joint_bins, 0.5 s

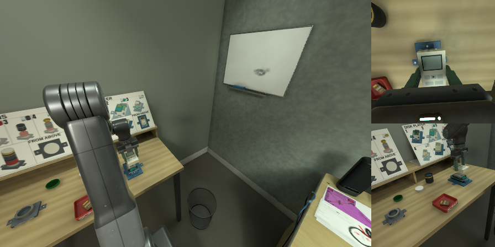R joints 6 36 85 0 58 -4, 548 -118 95, 0 -1 -100, -2 -100 1, 59. Torso joints 373. Camera -96 -54 659, 69 -52 -51, -60 -80 0

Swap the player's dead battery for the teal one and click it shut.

124 130 135 128 119 132 111 128
